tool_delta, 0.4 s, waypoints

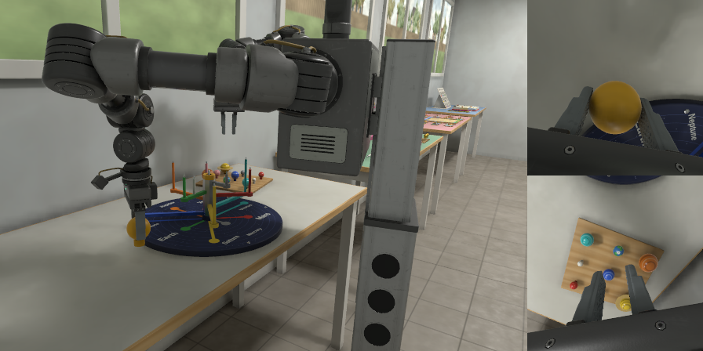R -122 237 1504, 0 100 0, -98 0 -21, 26. L -289 391 911, 0 100 1, -42 -1 91, 54. Base. Camera 469, 1 26 97, 100 -3 0

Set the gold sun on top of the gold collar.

R499500500500500500500 L436546418500500450487
